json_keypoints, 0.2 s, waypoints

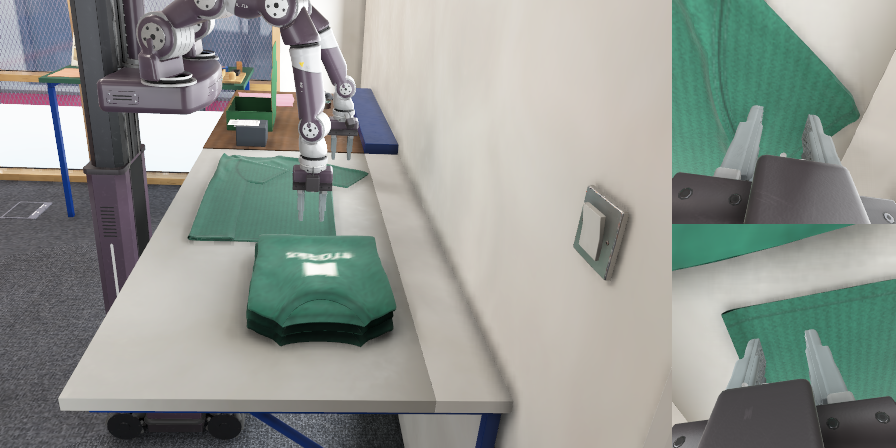R 414 -305 67, -1 0 -100, -100 0 1, 40. L 515 189 66, -1 1 -100, 100 0 -1, 40. Base. Camera 390 -1601 632, 6 91 -41, 100 -5 5
{"right": {"points": [414.8, -305.2, 186.6, 444.1, -305.4, 66.4, 384.1, -305.2, 66.7]}, "left": {"points": [515.8, 187.9, 186.3, 544.6, 188.8, 66.1, 485.0, 188.9, 66.6]}, "base": [0.0, 0.0, 0.000]}

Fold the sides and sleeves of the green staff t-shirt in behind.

{"right": {"points": [443.4, -304.8, 163.5, 474.1, -304.8, 43.7, 414.0, -304.6, 43.4]}, "left": {"points": [550.4, 185.5, 161.6, 580.2, 185.9, 41.6, 520.5, 186.0, 41.6]}, "base": [0.8, 0.6, 0.000]}
